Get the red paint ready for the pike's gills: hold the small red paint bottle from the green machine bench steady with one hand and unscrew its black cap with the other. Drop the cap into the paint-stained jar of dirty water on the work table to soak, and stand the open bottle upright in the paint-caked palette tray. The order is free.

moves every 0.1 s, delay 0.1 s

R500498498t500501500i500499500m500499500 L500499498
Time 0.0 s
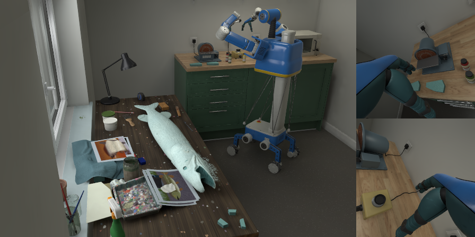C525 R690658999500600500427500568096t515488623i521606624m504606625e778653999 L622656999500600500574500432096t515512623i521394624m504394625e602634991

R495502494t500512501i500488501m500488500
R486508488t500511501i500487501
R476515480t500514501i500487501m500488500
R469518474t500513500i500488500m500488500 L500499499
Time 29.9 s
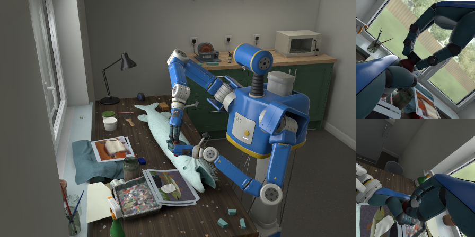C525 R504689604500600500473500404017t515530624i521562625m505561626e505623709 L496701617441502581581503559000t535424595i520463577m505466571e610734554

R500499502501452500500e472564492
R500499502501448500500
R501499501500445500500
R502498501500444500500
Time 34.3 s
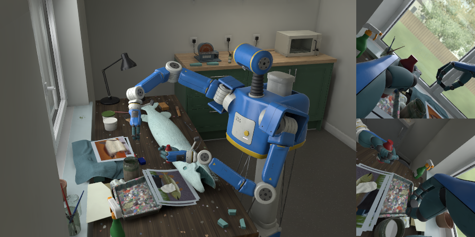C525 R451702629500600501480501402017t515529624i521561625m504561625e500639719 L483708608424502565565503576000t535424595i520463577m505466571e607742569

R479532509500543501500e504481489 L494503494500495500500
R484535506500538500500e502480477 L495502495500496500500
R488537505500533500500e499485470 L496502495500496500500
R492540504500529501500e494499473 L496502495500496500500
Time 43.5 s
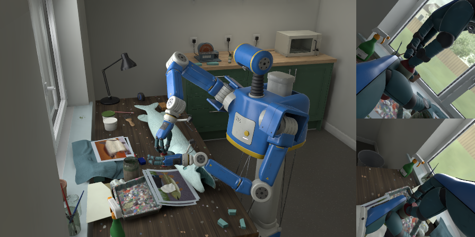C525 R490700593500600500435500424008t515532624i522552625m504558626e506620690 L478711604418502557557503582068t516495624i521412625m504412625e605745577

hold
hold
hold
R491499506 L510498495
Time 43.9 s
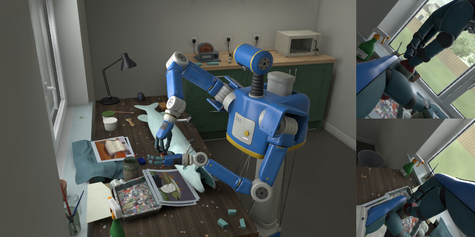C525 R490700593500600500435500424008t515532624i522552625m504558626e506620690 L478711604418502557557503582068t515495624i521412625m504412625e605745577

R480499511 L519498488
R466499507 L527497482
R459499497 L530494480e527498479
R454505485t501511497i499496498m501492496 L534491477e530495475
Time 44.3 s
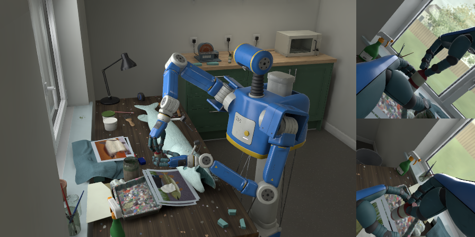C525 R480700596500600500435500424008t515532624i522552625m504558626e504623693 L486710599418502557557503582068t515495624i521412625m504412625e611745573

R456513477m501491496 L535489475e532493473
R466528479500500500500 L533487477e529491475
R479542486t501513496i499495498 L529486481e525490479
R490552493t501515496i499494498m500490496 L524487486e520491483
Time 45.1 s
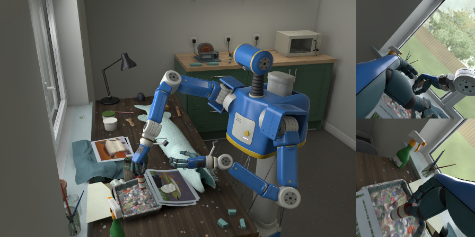C525 R462730587500600501435501424007t516532624i521552625m503557626e497643678 L505703585418502557557503582068t515495624i521412625m504412625e630740558

R501528501i500496499
R501518501
R501511501e500507495
R501506501e501502495
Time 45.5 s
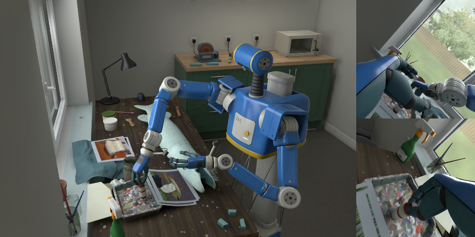C525 R462742587500600500435501424007t516532624i521552625m504557626e495650675 L505703585418502557557503582068t515495624i521412625m504412625e630740557

R501503501e500503497
hold
hold
Rt500513496i499495498m501491495
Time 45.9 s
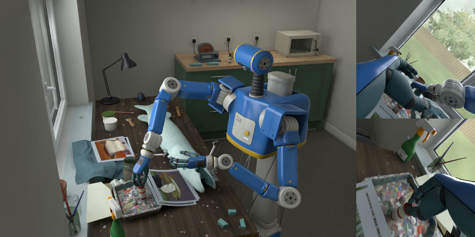C525 R462743587500600500435500424007t516532624i521552625m504557626e495651674 L505703585418501557557503582068t515495624i521412625m504412625e630739558

R501501501t500514496i499494498m501490495
Rt500516495i499493497
Ri499494497
hold
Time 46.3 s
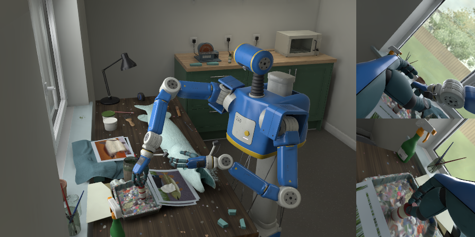C525 R461743587500600500435500424007t515532624i521551625m504557626e495651674 L505703585418501557557503582068t515495624i521412625m504412625e630740558

L500499501
hold
hold
R501500501t501513496i500495498m500492496 L500499501
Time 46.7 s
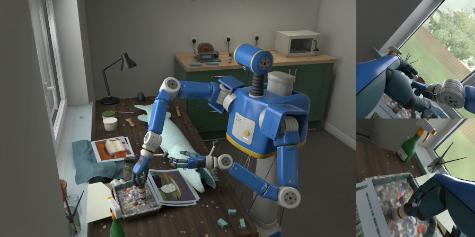C525 R461743587500600500435500424007t515532624i521551624m504557626e495651674 L505703585418502557557503582068t515495624i521412625m504412625e630740558

R501499501t500506499i500498500m500496499
Rt500499500i500501500m500501500
R501497501t500497500i500503500m501503500
R501490501t500495500i500505500m501505500
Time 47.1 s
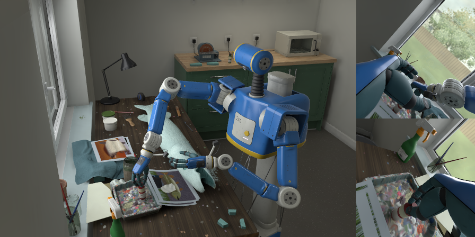C525 R461743587500600500435500424010t515530625i521552625m504558626e495651674 L505703585418502557557503582068t515495624i521412625m504412625e630740558

R501479501t500489500i500515500m500514500
R503467503t500491500i500516501m500511500
R506459506t500496500e504475512
R514455514t500501500m500501499e506468519
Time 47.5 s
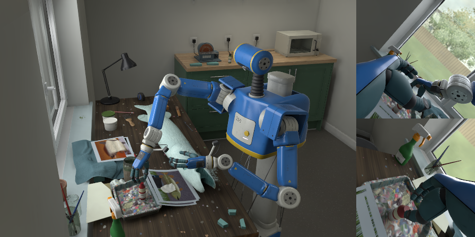C525 R462734587500600500435500424033t515521625i521567625m504570626e496647676 L505703585418501557557503582068t515495624i521412625m504412625e630740558

R522456521e507467527
R529461528e508469533
R532467531e509472535
R530474531e509478532
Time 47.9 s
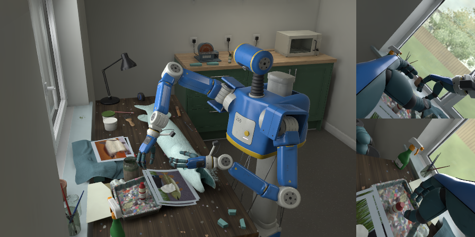C525 R471718596500600500435500424032t515523625i521570626m504570625e499633687 L505703585418501557557503582068t515495624i521412625m504412625e630740558

R525479526e509483527
R516488515
R507494506
R501499501
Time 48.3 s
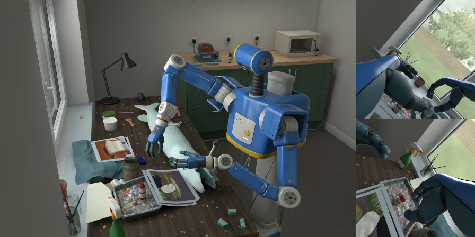C525 R479711604500600500435500424032t515523625i521570626m504570625e502626698 L505703586418502557557503582068t515495624i521412625m504412625e630740558

hold
hold
hold
hold
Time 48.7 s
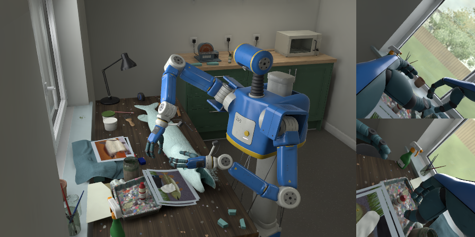C525 R479711604500600500435500424032t515523625i521570626m504570625e502626698 L505703585418502557557503582068t515495624i521412625m504412625e630740558

R501499501
hold
hold
hold
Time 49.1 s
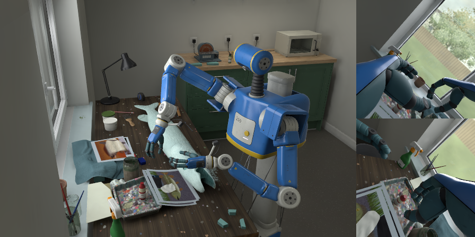C525 R479711604500600500435500424032t515523625i521570626m504570625e502626698 L505703586418502557557503582068t515495624i521412625m504412625e630740558

hold
hold
hold
hold
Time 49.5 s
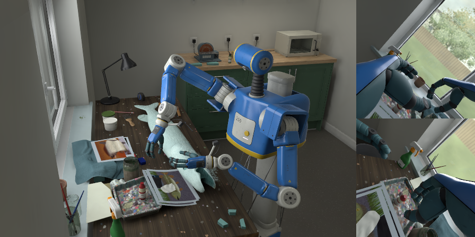C525 R479711604500600500435500424032t515523625i521570626m504570625e502626698 L505703586418502557557503582068t515495624i521412625m504412625e630740558

hold
hold
hold
hold
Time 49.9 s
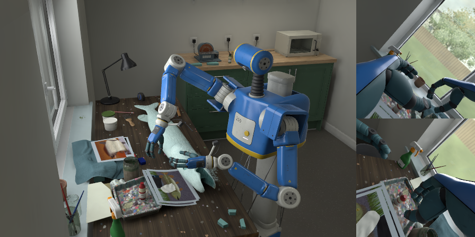C525 R479711604500600500435500424032t515523625i521570626m504570625e502626698 L505703586418502557557503582068t515495624i521412625m504412625e630740558

hold
hold
hold
hold
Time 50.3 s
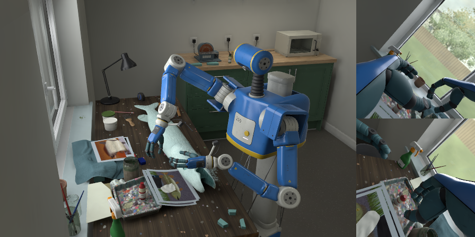C525 R479711604500600500435500424032t515523625i521570626m504570625e502626698 L505703586418502557557503582068t515495624i521412625m504412625e630740558

done
